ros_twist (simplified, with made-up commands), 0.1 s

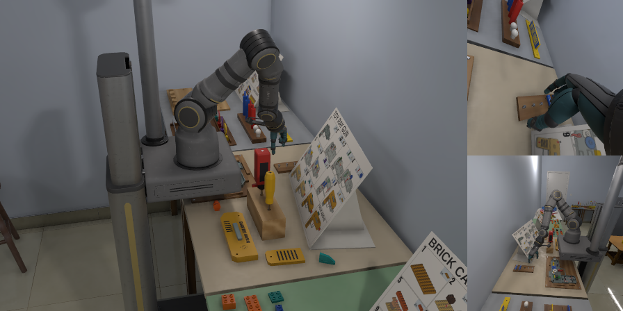R 376 188 96, 0 0 -100, 72 69 0, 40, tips 12 3 104, 12 76 105, 6 37 62. Base. Camera -110 -1344 901, 18 87 -46, 98 -21 -1

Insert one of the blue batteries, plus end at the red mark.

twist: {linear: {x: 0.040, y: 0.001, z: -0.014}, angular: {x: 0.01, y: 0.00, z: -1.05}}
gripper: {position: 0.040}
thumb: {thumb_x: 0.000, thumb_y: 0.000, thumb_z: 0.000}
index: {index_x: 0.000, index_y: 0.000, index_z: 0.000}
middle: {middle_x: 0.000, middle_y: 0.000, middle_z: 0.000}
cmd_vel: {linear: {x: 0.000, y: 0.000}, angular: {z: 0.00}}
